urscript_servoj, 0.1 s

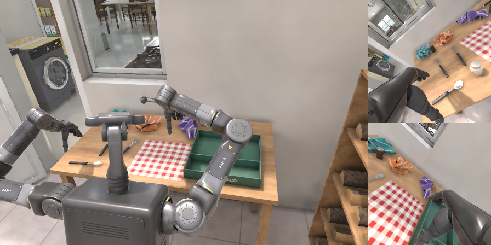R joints 134 26 -78 97 -100 97 -110, 559 -58 980, 0 0 -100, 100 0 0, 96, tips 15 -12 123, 21 106 124, 4 106 125, -13 107 122, -28 104 102. L joints 10 90 44 118 90 -88 29, 450 409 918, 0 -3 -100, -100 0 0, 96, tips 15 12 123, 21 -106 124, 4 -106 125, -13 -107 122, -28 -104 102. Torso joints 90. Base. Camera -382 -347 1605, 82 21 -53, 20 -98 -6
servoj([2.3350, 0.4538, -1.3698, 1.6991, -1.7477, 1.6996, -1.9272]) # right
rq_move(0) # right
set_thumb([0.015, -0.012, 0.123]) # right
set_index([0.021, 0.106, 0.124]) # right
set_middle([0.004, 0.106, 0.125]) # right
set_ring([-0.013, 0.107, 0.122]) # right
set_little([-0.028, 0.104, 0.102]) # right
servoj([0.1785, 1.5670, 0.7736, 2.0560, 1.5761, -1.5421, 0.4981]) # left
rq_move(0) # left
set_thumb([0.015, 0.012, 0.123]) # left
set_index([0.021, -0.106, 0.124]) # left
set_middle([0.004, -0.106, 0.125]) # left
set_ring([-0.013, -0.107, 0.122]) # left
set_little([-0.028, -0.104, 0.102]) # left
set_torso([0.090])
set_base([0.000, 0.000, 0.0000])

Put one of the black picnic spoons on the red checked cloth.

servoj([0.1488, 1.5583, 0.7382, 2.0468, 1.5355, -1.4845, 0.4795]) # left
